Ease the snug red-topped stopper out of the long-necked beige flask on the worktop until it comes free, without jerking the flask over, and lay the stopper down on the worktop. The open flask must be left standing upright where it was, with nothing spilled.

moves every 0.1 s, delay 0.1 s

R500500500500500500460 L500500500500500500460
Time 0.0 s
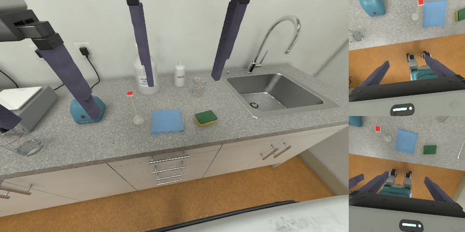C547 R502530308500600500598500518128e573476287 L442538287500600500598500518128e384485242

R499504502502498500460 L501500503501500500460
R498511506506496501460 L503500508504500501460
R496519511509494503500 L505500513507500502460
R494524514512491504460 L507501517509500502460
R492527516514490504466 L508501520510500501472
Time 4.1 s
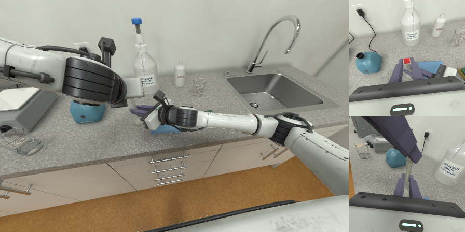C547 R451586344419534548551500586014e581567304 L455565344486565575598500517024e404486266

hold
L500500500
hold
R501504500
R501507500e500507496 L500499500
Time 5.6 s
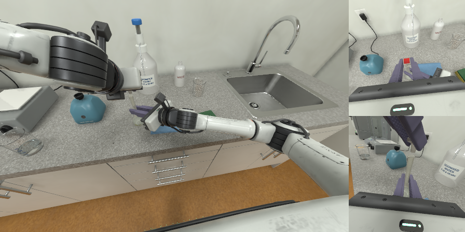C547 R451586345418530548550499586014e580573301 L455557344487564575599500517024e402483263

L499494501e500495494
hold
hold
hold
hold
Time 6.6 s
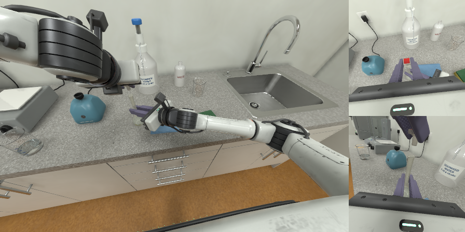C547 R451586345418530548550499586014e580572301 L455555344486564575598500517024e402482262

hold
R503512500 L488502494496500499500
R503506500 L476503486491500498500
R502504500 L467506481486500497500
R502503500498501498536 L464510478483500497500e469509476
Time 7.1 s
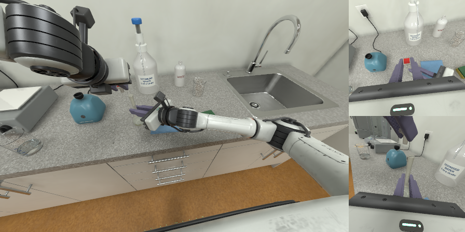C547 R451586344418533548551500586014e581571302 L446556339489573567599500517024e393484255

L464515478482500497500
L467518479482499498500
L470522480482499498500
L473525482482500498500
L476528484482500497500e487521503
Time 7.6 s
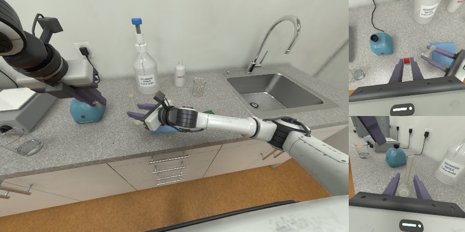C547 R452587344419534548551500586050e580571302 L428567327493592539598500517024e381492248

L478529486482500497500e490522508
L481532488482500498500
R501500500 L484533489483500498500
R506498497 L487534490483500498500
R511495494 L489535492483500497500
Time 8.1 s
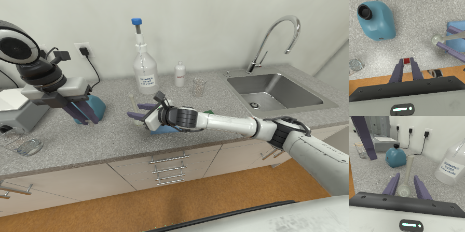C547 R453586344419534548551500586050e582570302 L419584320499600505599500517024e379503254

R519491492 L491536494483500497500e506524524
R524486491 L493536495483500498500e509526526
R527482494 L496532496485500498500
R527481497 L498525498488499498500
R526480500 L498520499493499499500
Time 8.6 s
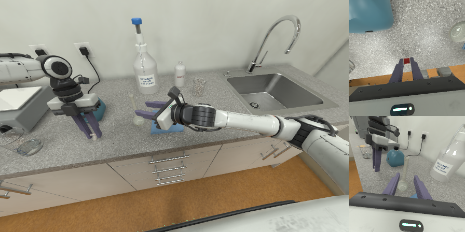C547 R466578340419534548551500586050e594564299 L415602317505597475598500518024e384515268

R524479503 L499516499497500500500
R521481505 L500510499
R517483507 L500506500500500500518
R512487507
R507491505 L499504500
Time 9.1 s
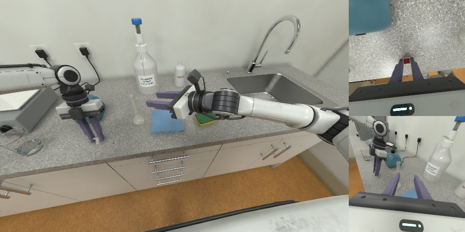C547 R476569343419534548551500586050e604554297 L415606317505596472598500518024e385518270

R504496503
hold
hold
hold
hold
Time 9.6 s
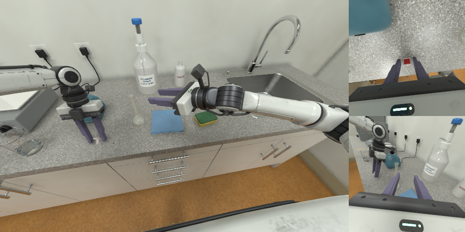C547 R477567343419534548551500586050e605552296 L415607317505596472598500518042e385519270

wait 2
L500494500
L500486500501500500500
L501475499503500501500
R500500500 L501466498505500501500e494480486
L500462497508500501500e491477480
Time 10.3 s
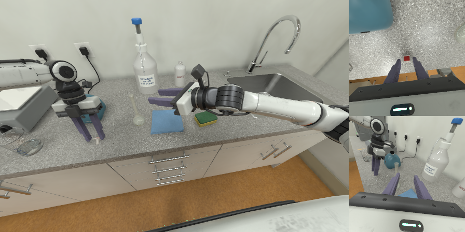C547 R477567343419534548551500586050e605553296 L415599317504597476598500518042e383513266

L501464496509500501500
L501469495510500502500
L501474496509500502500
L501481497507500501500
L500489498505500501500
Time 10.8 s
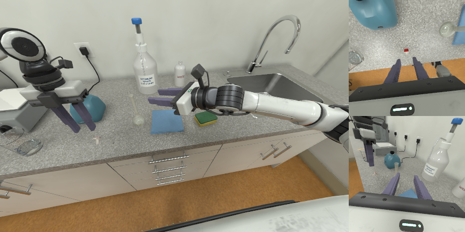C547 R477567344419534548551500586050e605552296 L416582315501600493598500518042e377505254

L500495499
hold
hold
hold
hold
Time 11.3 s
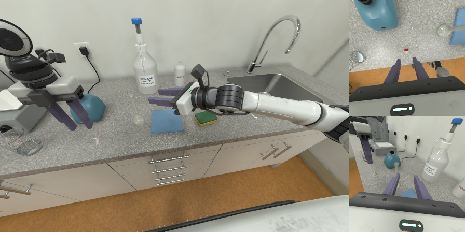C547 R477567344419534548551500586050e605552296 L416580314500600496598500518042e377505253

hold
L500499500
L500499499
hold
hold
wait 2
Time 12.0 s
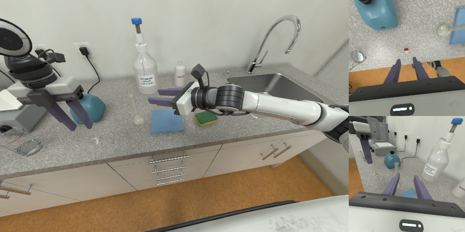C547 R477567344419534548551500586050e605552296 L416579314500600496598500518042e377505252

hold
hold
hold
hold
hold
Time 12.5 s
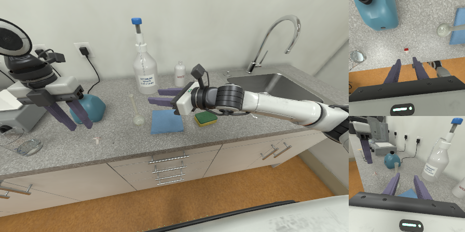C547 R477567344419534548551500586050e605552296 L416579314500600496598500518042e377505252

hold
hold
hold
hold
hold
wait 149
done
